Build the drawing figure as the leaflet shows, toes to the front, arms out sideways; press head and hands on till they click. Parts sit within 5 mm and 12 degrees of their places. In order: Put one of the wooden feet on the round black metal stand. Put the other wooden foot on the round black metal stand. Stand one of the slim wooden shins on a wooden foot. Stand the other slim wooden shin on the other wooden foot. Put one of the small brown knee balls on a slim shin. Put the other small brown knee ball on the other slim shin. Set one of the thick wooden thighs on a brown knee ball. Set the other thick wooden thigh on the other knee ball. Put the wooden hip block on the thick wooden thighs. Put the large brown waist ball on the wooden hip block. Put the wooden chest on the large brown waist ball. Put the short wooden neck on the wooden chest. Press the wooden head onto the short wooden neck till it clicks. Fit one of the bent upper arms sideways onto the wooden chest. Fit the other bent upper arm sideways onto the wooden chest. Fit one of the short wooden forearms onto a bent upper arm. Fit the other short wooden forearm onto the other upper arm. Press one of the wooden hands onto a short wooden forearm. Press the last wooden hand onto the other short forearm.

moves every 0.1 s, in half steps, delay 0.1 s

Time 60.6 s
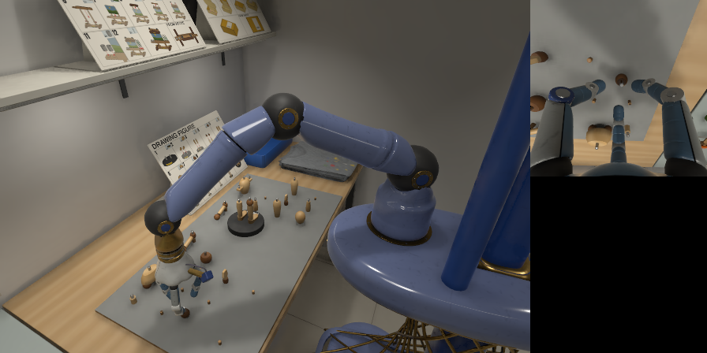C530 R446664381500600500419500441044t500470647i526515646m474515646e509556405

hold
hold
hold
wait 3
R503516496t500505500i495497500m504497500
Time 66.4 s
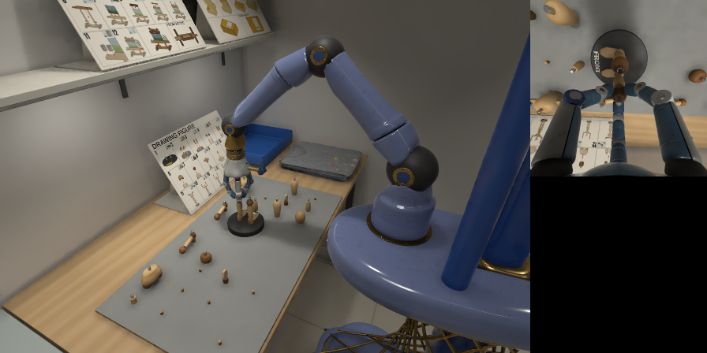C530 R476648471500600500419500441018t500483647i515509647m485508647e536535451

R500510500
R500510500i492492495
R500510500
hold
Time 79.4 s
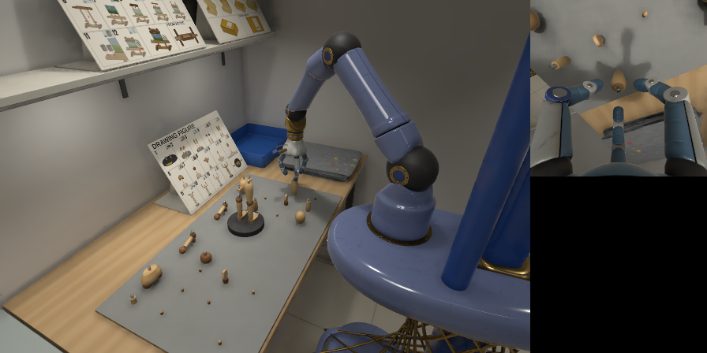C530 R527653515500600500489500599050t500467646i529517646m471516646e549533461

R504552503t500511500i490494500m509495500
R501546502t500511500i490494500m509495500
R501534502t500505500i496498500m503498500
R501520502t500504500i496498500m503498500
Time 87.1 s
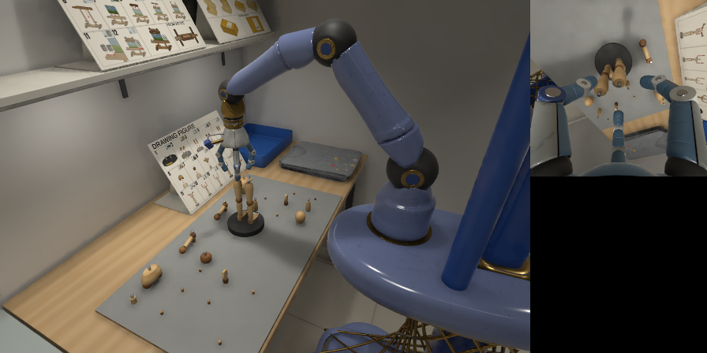C530 R476623471500600499489501599069t500458647i537522646m463521647e537525431

B510506500
B520511500
R495502498 B528515500
B532517501
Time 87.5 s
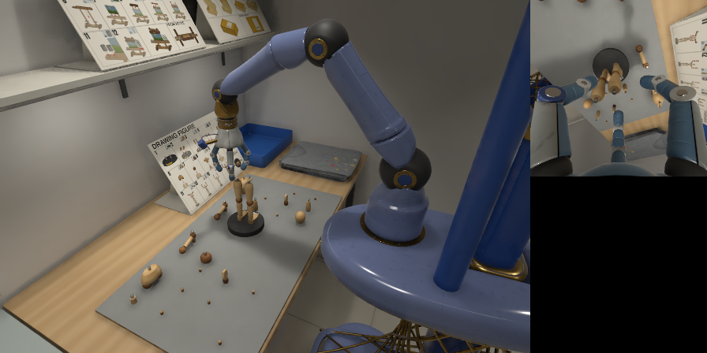C530 R468623471500600499489501599069t500458647i537522646m463521647e529525431

B530517501
B523513500
B513507500
hold
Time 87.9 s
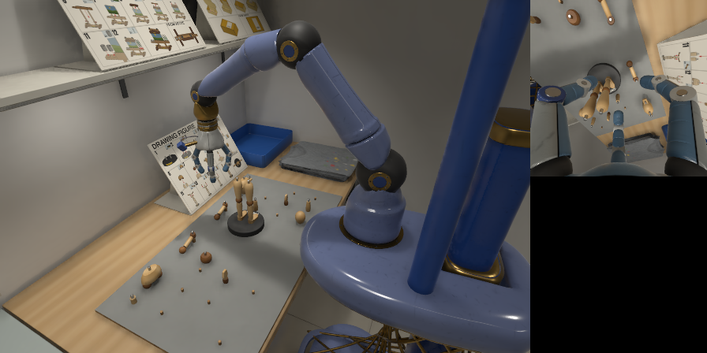C530 R457623469500600500489501599069t500458647i537522646m463521647e519525429

hold
hold
hold
hold
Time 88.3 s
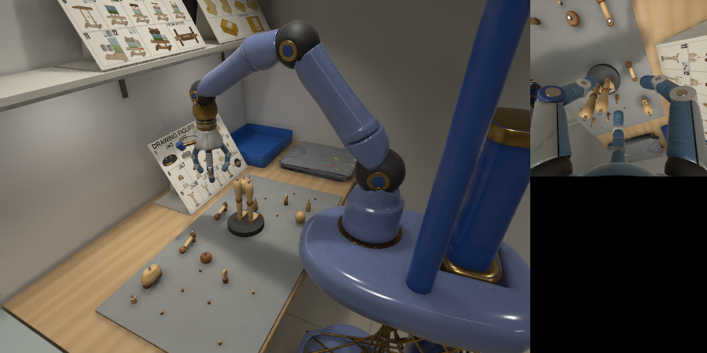C530 R457623470500600499489501599069t500458647i537522646m463521647e518525429

hold
R486510478500488500500
R473520453500474500500
R459532431500454500500
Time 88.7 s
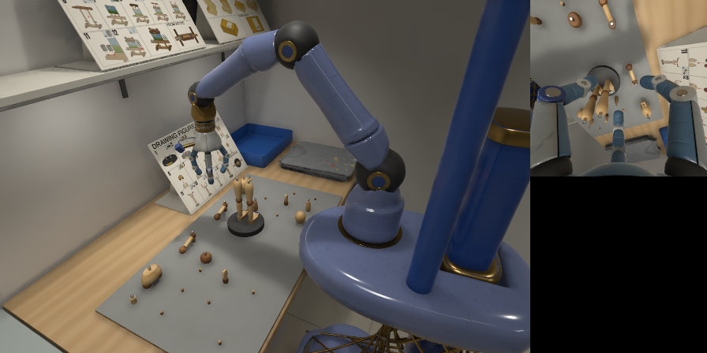C530 R455625467500600499483501599069t500458647i537522646m463521647e517525429

R452538419500438500500
R449540418501428502500
R454538423501426502500
R458534430500426500500
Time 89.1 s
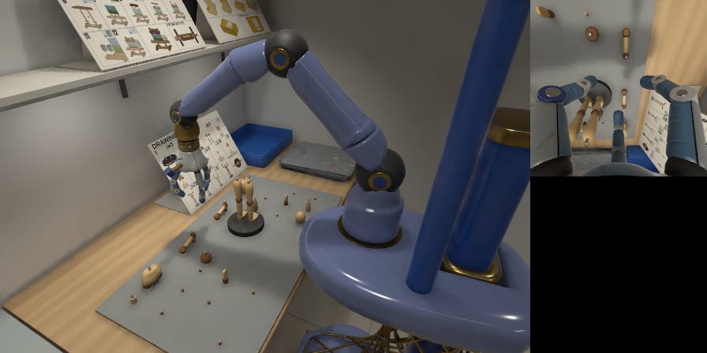C530 R445632451500600500441500581069t500458647i537522646m463521647e512529426

R459532431498426501500
R460532433499424503500
R460532433499424503500
R460534433501426502500
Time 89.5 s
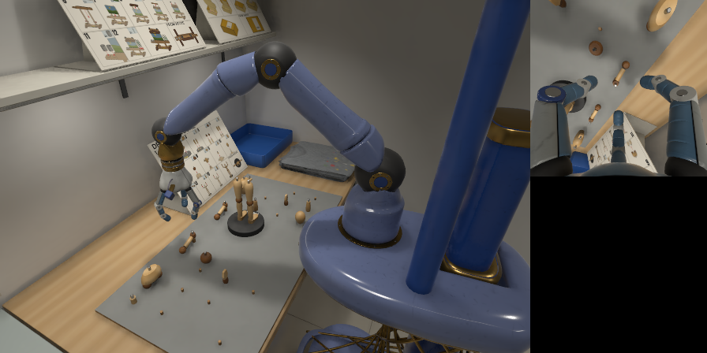C530 R435640434500600500405500531069t500458647i537522646m463521647e504536424

R459534431500426500500
R457536428500426500500
R455538424501428502500
R453546421499430503500
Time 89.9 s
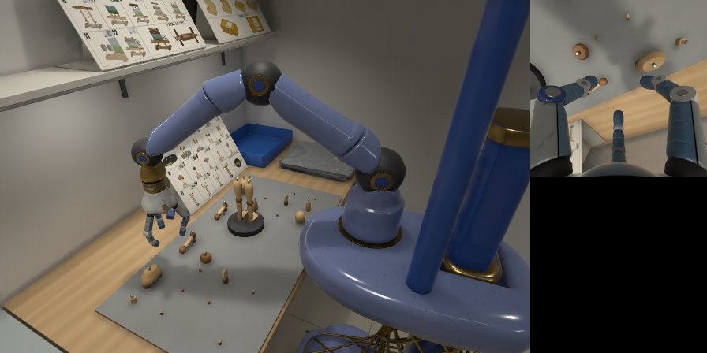C530 R426648419501600500402501478069t500458647i537522646m463521647e496545421

R454550423499438503500
R467546447501460502500
R482536471501480502500
R493522488
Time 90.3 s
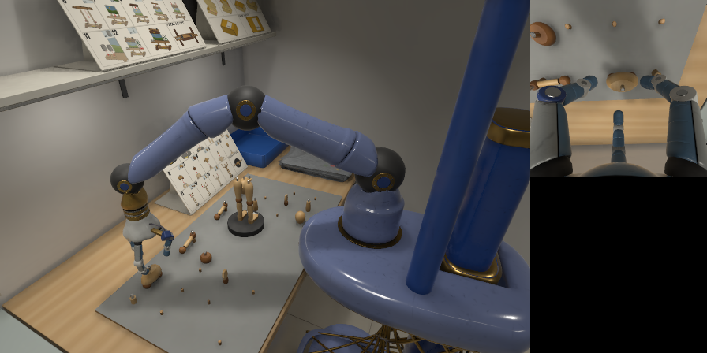C530 R419657408501600500414501449069t500458647i537522646m463521647e490554418

R498512496498498501500
hold
R500500500
hold
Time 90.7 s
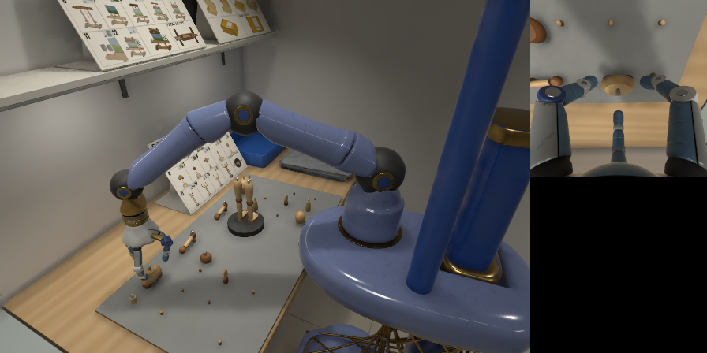C530 R418659407500600500415500447069t500458647i537522646m463521647e489557417

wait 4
R499520503500498500500t500506500i495497500m505497500
R497540504t500511500i491494500m510495500
R497550504t500512500i490494500m510494500
R496546502i490494500m510495500
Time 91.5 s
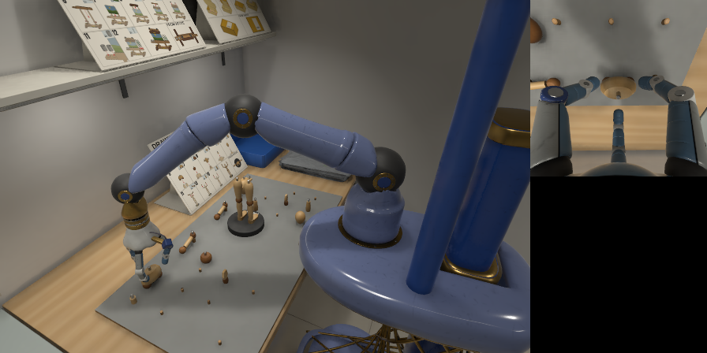C530 R418663407501600500415500447059t500463647i533519647m467519647e487560417

R500534500t500504499i495497499m505497499
R500520500t500501500i499499500m501499500
R501508502t500503499i497499499m503498499
Rt500508498i491496497m509495497
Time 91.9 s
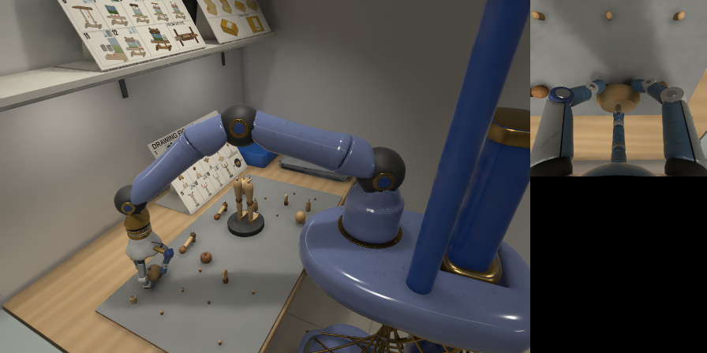C530 R418670407500600500416500446044t500470647i526514646m474515646e486564417

Rt500512496i486493495m514492495
Rt500512496i485493495m515491494
R498502501
hold
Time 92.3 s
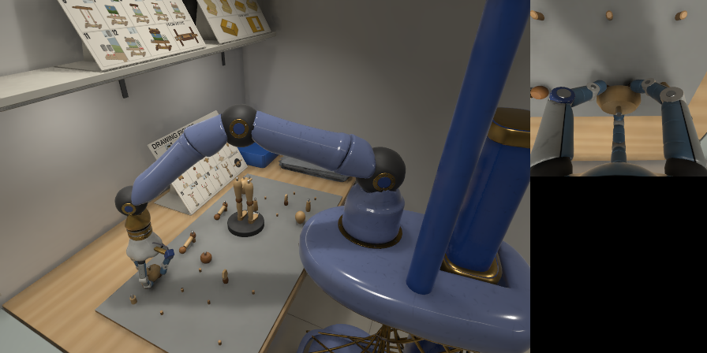C530 R418671408500600500416500446041t500472646i525513646m475515646e486564417

R500498500
R500486500
R501470502
R506452508
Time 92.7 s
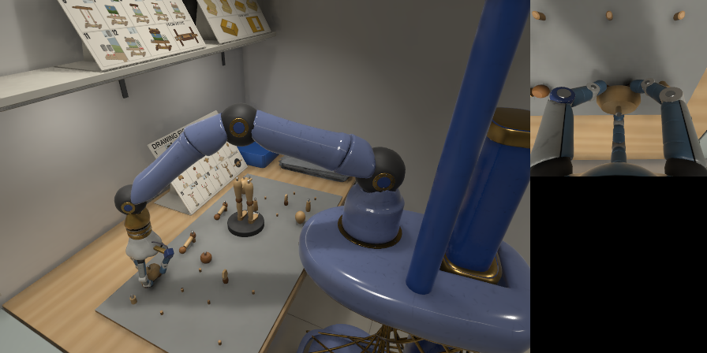C530 R418668408500600500416500447041t500472646i524513646m475515646e486562417

R516442517500502500500
R538432537500516500500i487497495m514490494
R561428558500532500500
R575430573500546500500t500507498i487500496
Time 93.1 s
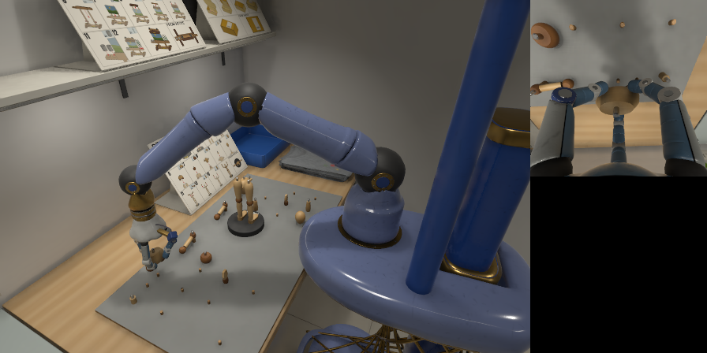C530 R423657413499600500412499453039t500474645i523511645m473515647e491553419

R578436578499554498500
R580438577499562498500
R581440579498568496500
R582440581498572496500i488500496m517490493
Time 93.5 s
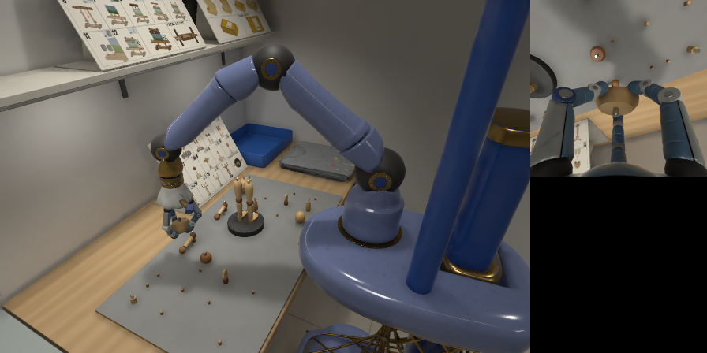C530 R440643429499600500400499492039t500474646i522512645m472515647e505535424

R582440581499574498500
R581438579499574498500
R581438579499572498500
R580440582499568498500
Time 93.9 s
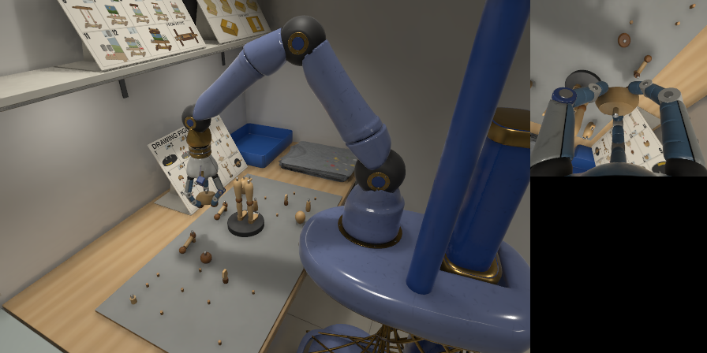C530 R457630445498600499410499543039t500474646i522512645m472515647e520522426

R580442582498564496500i489501496
R581446579501554497500
R576458575501544497500
R556482554499528498500
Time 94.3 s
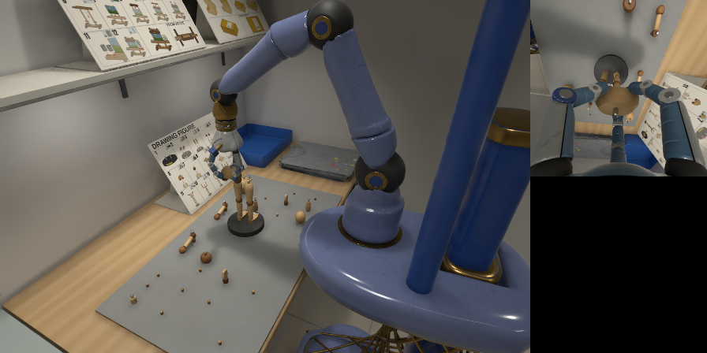C530 R474619462498600500436499577039t500475646i521513645m472515647e533515426

R531506533499514498500
R513512516501506497500t499506498i490500497m519491493
R506508506
hold
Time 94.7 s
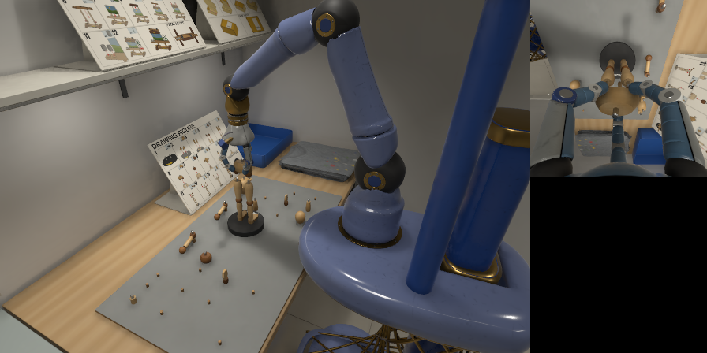C530 R480619468499600500444500583039t500475646i521513645m472516647e536514427

hold
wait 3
R501500502
hold
hold
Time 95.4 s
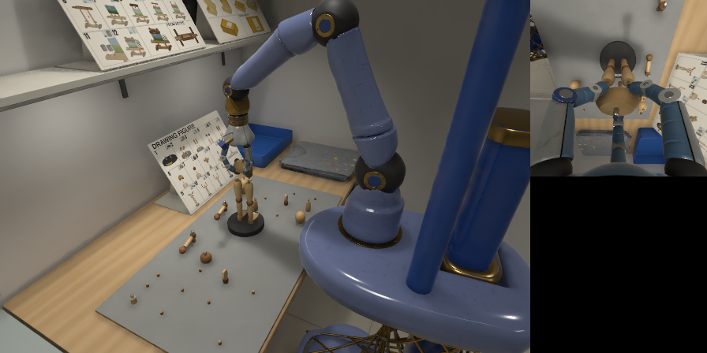C530 R480620468500600500444500583039t500475646i521513645m472516647e536514427

hold
R499500498500502500500
R496506497498504496500
R496510497499504494500
R495510498499504494500t499505498m519491492
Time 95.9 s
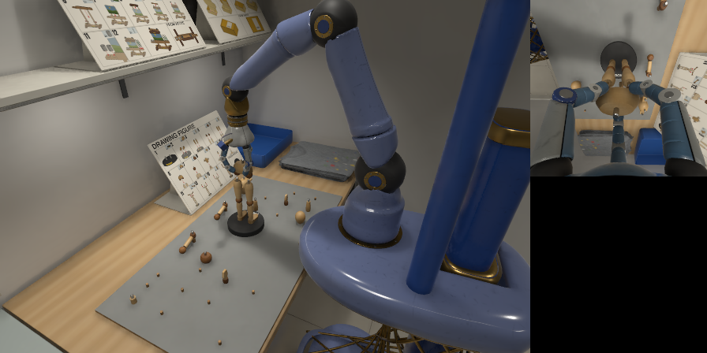C530 R480621468501600499446502584039t500475646i521513645m472516647e535515427

R497508499
R500508500
R500508500
R500506500
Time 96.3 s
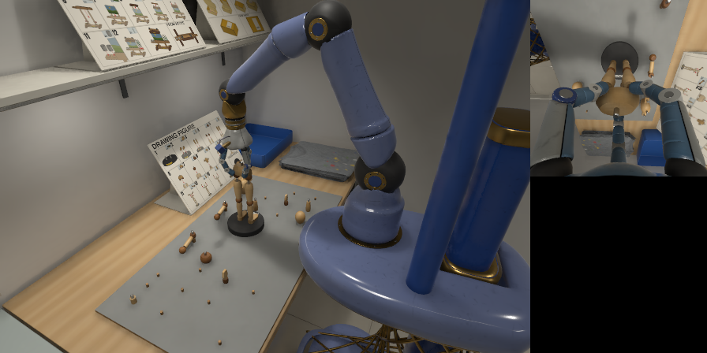C530 R480623468503600499447503585039t500475645i522513646m472516647e533516428

R500508500
R500510500
R500510500
R500510500
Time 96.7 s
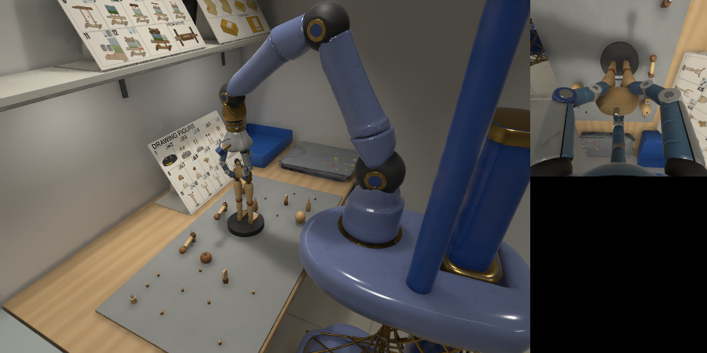C530 R479624468503600499447503585039t500475645i522513646m472516647e532516429

R500510500
R500508500
R500506500
R500500500
hold
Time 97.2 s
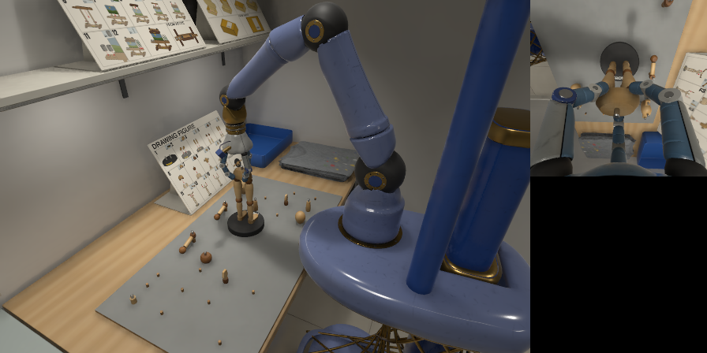C530 R479626468503600499447503585039t500475645i522513646m472516646e531517429

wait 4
R500498500t500502499i493500498m512494496
Rt500501500i499500500m502499500
R500496500t500499500i501500500m499500500
R500496500t500499500i501501500m499501500
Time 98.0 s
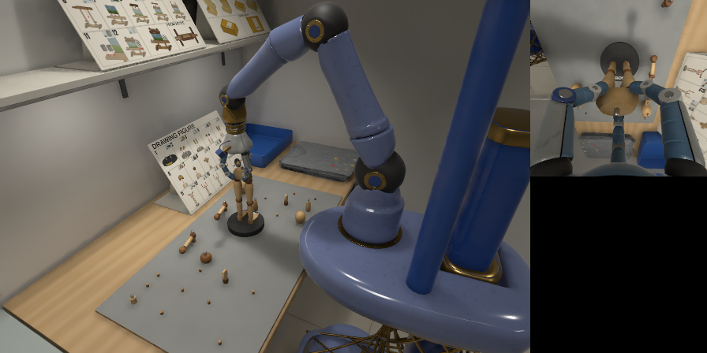C530 R479626468503600499447503585041t500474645i522513646m471517647e531517429

R500494500t500498500i502502500m499501500
R500494500t500497500i502502500m499501500
R500486500t500491500i508504500m495503499
R500476500t500491501m496502500
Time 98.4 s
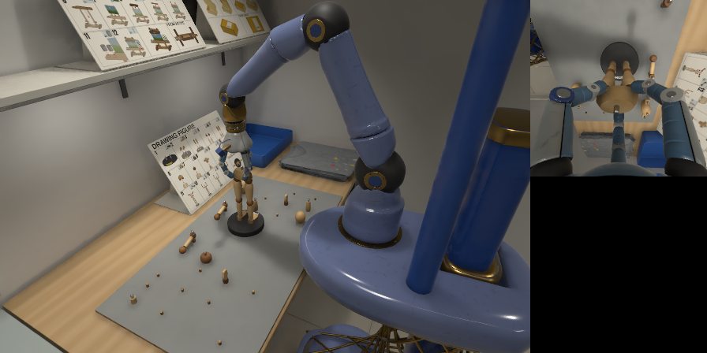C530 R479624468503600499447503585046t500471646i525515646m469518647e532516429

R503456496i506503501m498501500
R507442487t500497501m501499500
R522446456i502501500m501499500
R534464423t500499500
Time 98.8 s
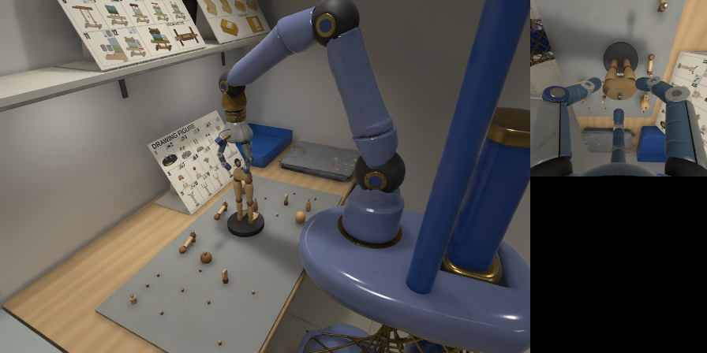C530 R480615466503600499447502585058t500463647i532518647m467519647e536514426

R517506405500498500500
R488550406
R458582425498496501500
R440592439
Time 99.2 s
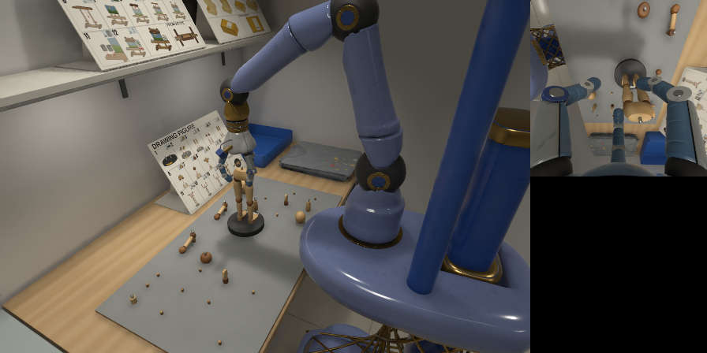C530 R481619447503600500446502584059t500463647i532519646m467519647e543511419

R432594450499496503500
R427594453500496504500
R426596456500496504500
R429596456500496504500
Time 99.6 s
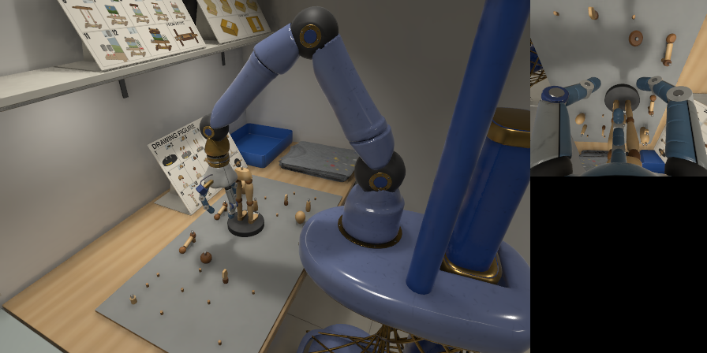C530 R467639437502600500443502582059t500463647i532519646m467519647e525518421

R433596459500496504500
R442592463
R460572476
R478550489
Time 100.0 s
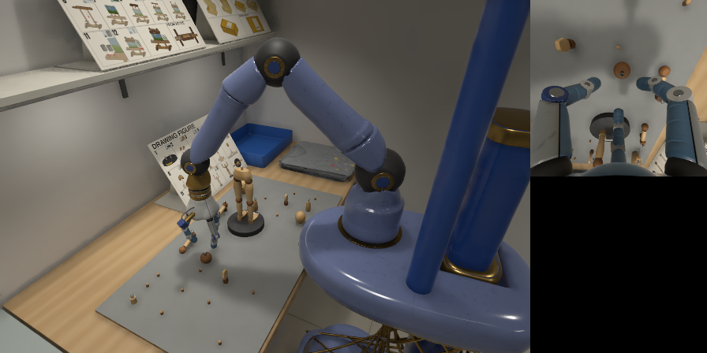C530 R454658429501600500442501581059t500463647i532519646m467519647e507532420

R491528496
R496514497
hold
hold
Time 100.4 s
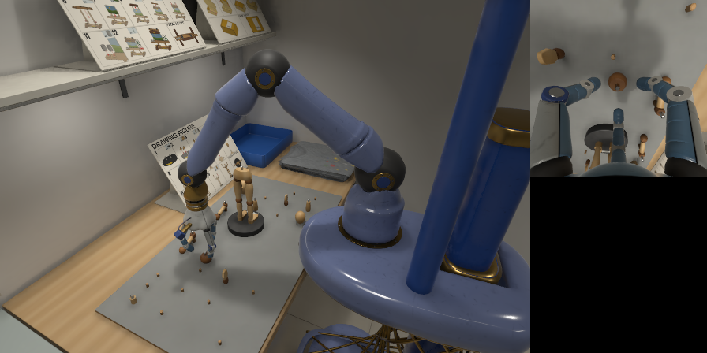C530 R452664428500600500441500581059t500463647i532519646m467519647e502537419

hold
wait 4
R503520501t500505500i496498500m505497500
R504538498t500511500i491495500m510494500
R502546499t500512500i490494500m511494500
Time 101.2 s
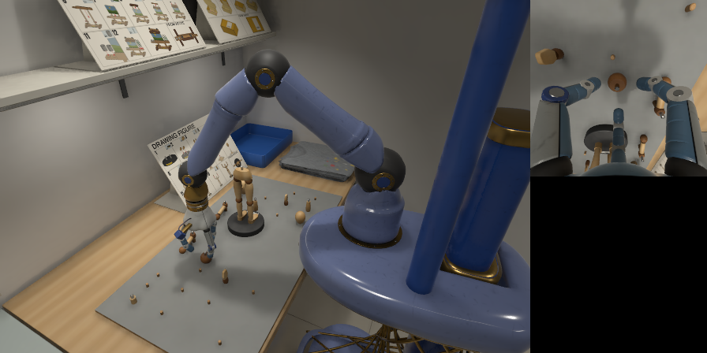C530 R452665428500600500441500581057t500464647i532518646m468518647e501538420

R500540500t500512500i490494500m511494500
R500530500t500505500i492495500m505497500
R500518500t500500499i496498500m505497500
R500510500t500503499i497498499m504498498
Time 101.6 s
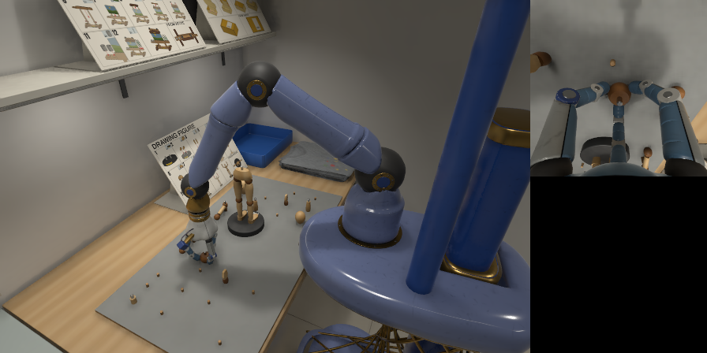C530 R453673428500600500441500581033t500476647i522513647m479512647e497543420

Rt500508497i493496496m509495496
Rt500513496i487493494m513493494
Ri487493494m514492494
Ri488492494
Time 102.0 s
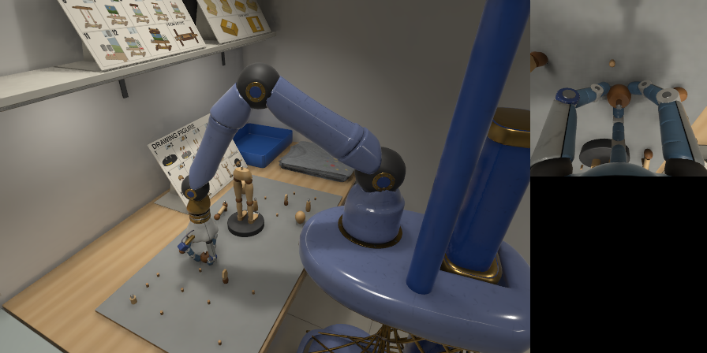C530 R453674428500600500442500581030t500478646i520512646m480511646e497543420

hold
R499500498
R499488498
R502472499
R505452504t500507497i492494496m509495496
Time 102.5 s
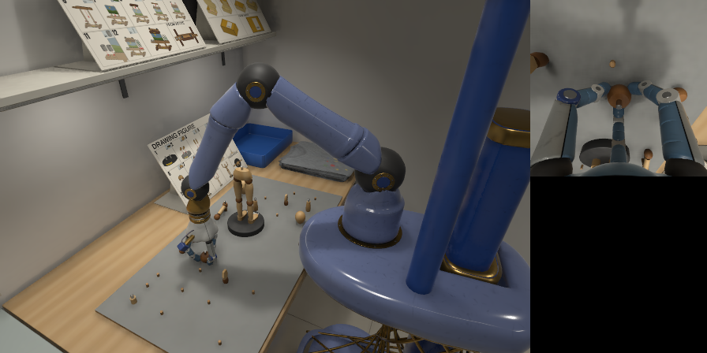C530 R453673427500600500441500581029t500478646i520512646m480511646e497543420

R508436511
R517418527500498500500
R527402542t500509497i490494496m510494496
R535394554t500510496i489493495m512493495
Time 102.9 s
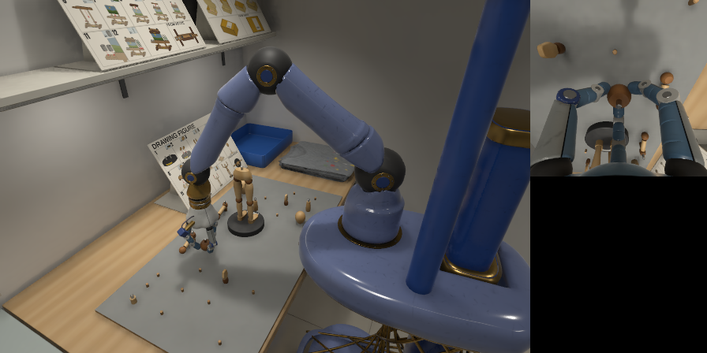C530 R454661430499600500441500581030t500477646i521512646m481511646e505534421

R538394559t500511495i488492494m513492494
R541396560
R542396561
R540396562
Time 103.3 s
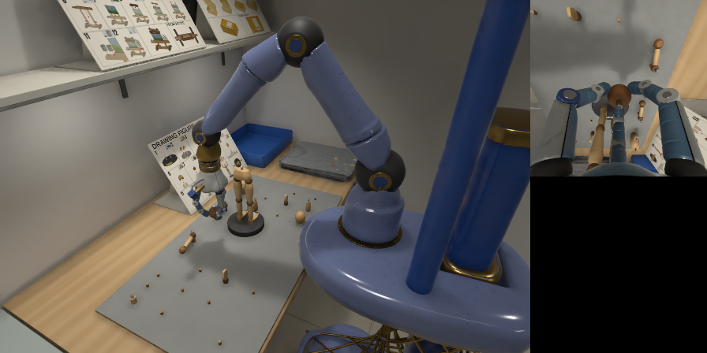C530 R463636443499600500441500581029t500478646i521512646m481511646e524519424

R540396562
R543398563
R545404567
R547430575501500497500
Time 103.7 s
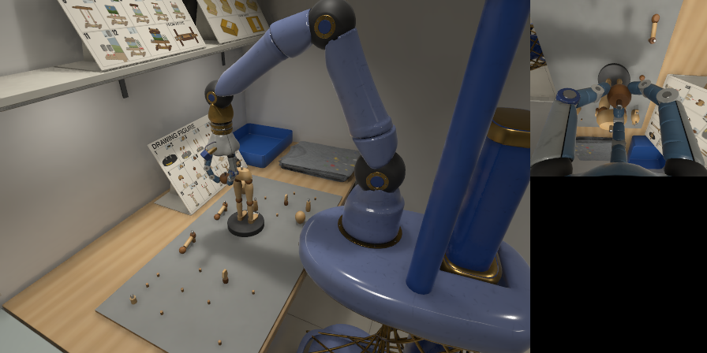C530 R471617454499600500441500581029t500478646i521512646m481511646e535514423

R548462577
R534498555
R516524526
R505526509t500507497i492495496m508494496
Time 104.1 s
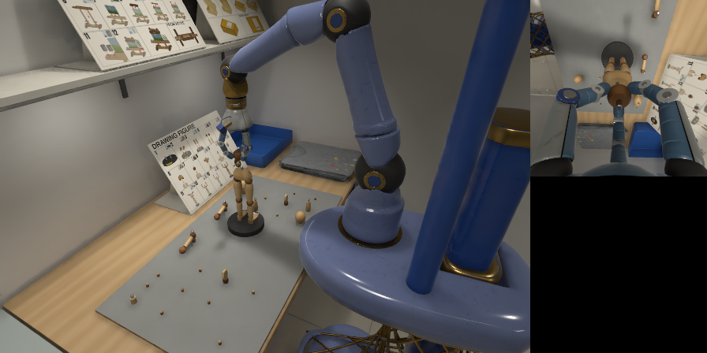C530 R480608468499600499441500581029t500478646i521512646m481511646e541512425

R502514504
hold
hold
hold
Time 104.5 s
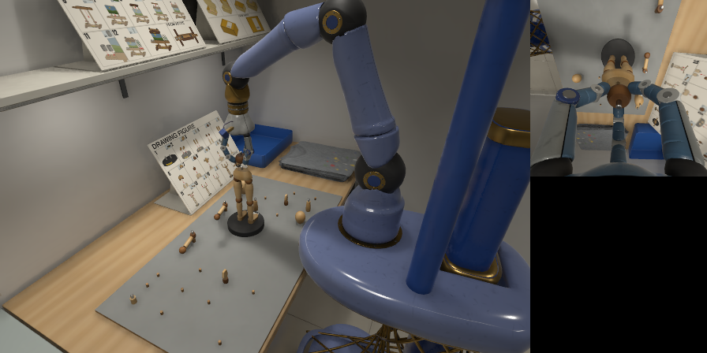C530 R481612469500600500441500581030t500477646i521512646m480511646e539513426

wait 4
R500502500
R502506499
R502510499
R502512499
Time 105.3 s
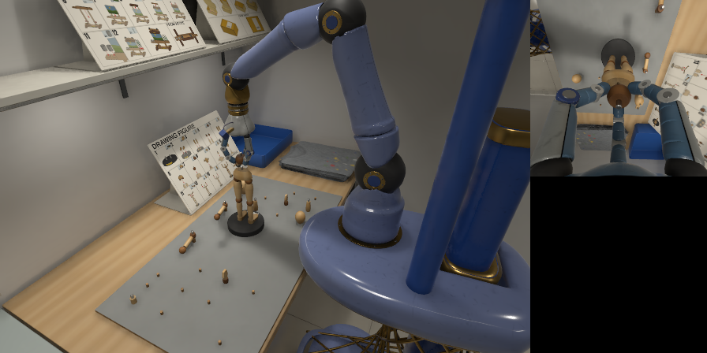C530 R481612469500600500441500581030t500477646i521512646m480511646e539513426

R502510499
R500508500
R500508500
R500508500
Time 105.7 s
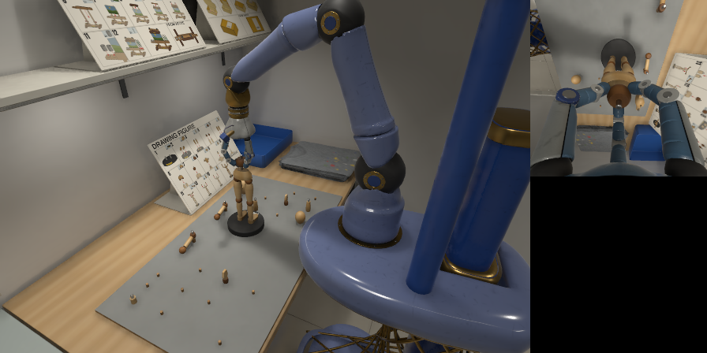C530 R481615469500600500441500581030t500477646i521512646m480511646e539513426

R500508500
R500508500
R500510500
R500510500
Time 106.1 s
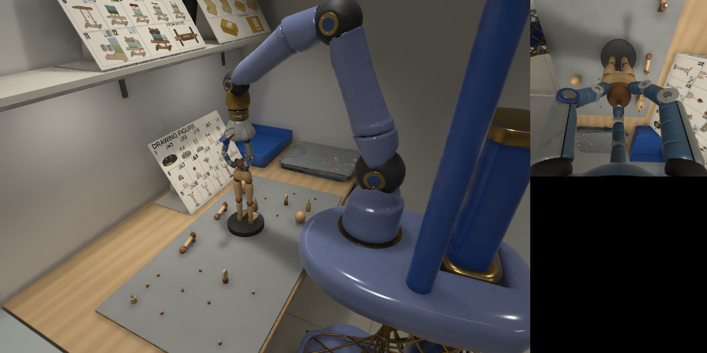C530 R481617469500600500441500581030t500477646i521512646m480511646e538514427

R500510500
R500510500
R500508500
hold
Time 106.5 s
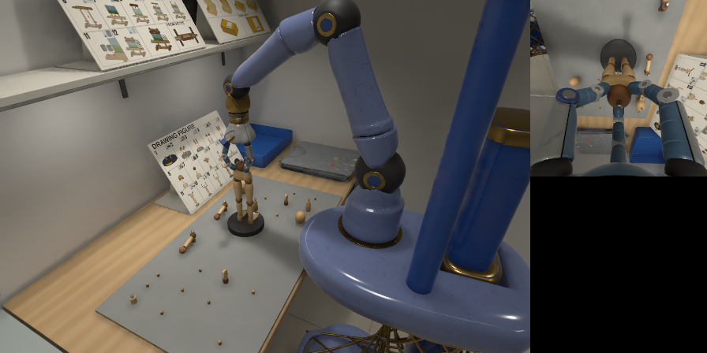C530 R481618469500600500441500581030t500478646i521512646m481511646e537514427

Rt500509497i491493496m509493496
R500500500t500510496i489492495m511492495
hold
hold
Rm511493495
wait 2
R500498500t500506498i494496498m506496498
Rt500501500i499500500m501500500
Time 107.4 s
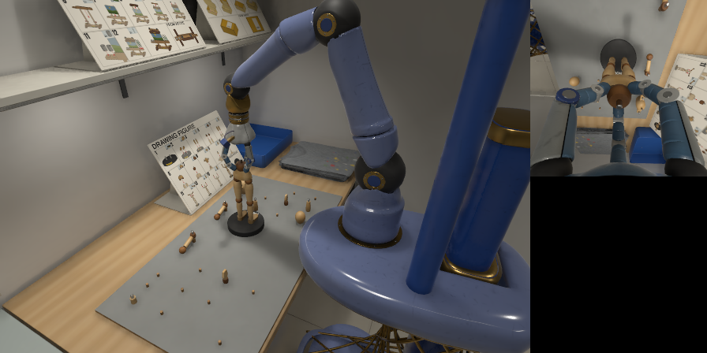C530 R481618469500600500441500581030t500478646i521512646m481511646e537514427

R500496500t500499500i501500500m499500500
Rt500498500i501501500m499500500
R500496500i502501499m498501499
R500494500t500498500
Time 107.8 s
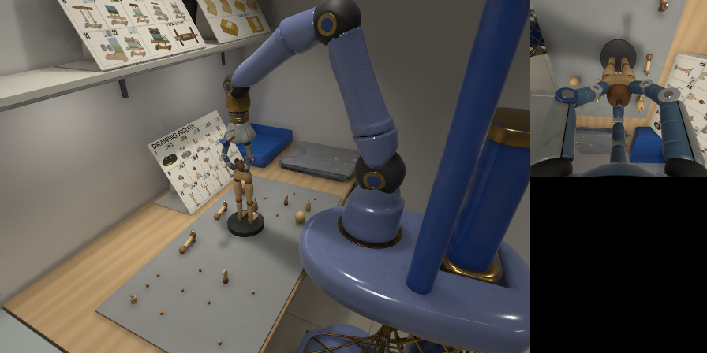C530 R481618469500600500441500581034t500475647i523513646m479512646e537514427

R500486500t500492500i507504500m493505500
R502474499t500486500i512507501m488507501
R501456502t500487500i511507501m488507501
R500444509i507504501
